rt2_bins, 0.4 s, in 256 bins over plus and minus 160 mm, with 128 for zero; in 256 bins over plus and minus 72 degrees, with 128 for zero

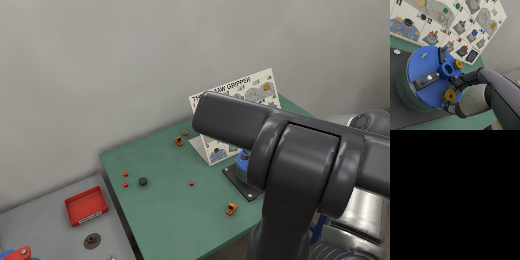R 540 -266 963, -1 1 -100, 88 -47 -1, 18, tips 12 25 105, 20 56 106, 5 56 105, -8 34 54. Base. Camera -77 108 1721, 75 -16 -64, -25 -97 -5

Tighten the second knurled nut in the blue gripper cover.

0 129 128 128 128 128 39 243 128 129 128 128 128 128 128 128 128 128 128 126 128 128 128
